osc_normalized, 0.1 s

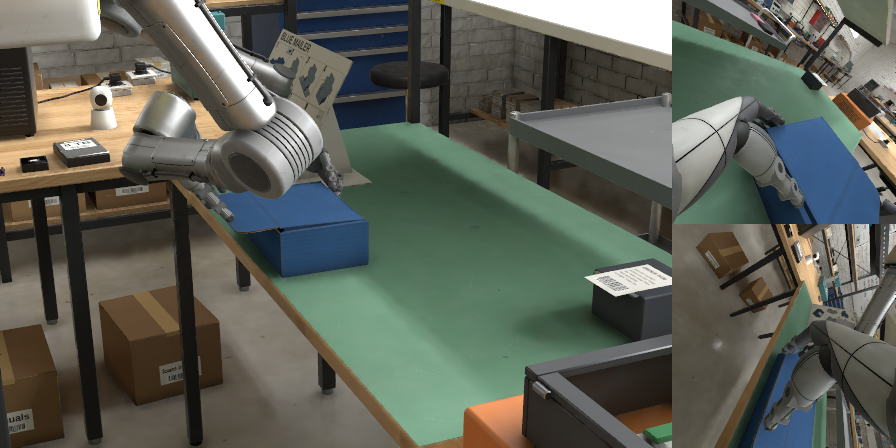R 334 155 878, 51 -6 -86, 6 100 -3, 102, tips 9 -10 133, 23 103 137, 8 113 136, -12 113 131. L 522 247 867, -45 -80 -40, -89 41 18, 104, tips 9 10 133, 25 -112 135, 7 -113 135, -12 -113 132. Base. Camera -109 -1514 1477, 35 87 -35, 93 -37 -2

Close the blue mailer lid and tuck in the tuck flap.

[0.003, -0.001, -0.034, -0.003, -0.098, -0.003, -1.00, 0.000, 0.000, 0.000, 0.003, 0.006, 0.000, 0.000, 0.000, 0.000, 0.000, 0.000, 0.000, 0.002, 0.002, -0.004, 0.004, -0.005, 0.000, -1.00, 0.000, 0.000, 0.000, 0.000, 0.000, 0.000, 0.000, 0.000, 0.000, 0.000, 0.000, 0.000, 0.000, 0.000, 0.000]
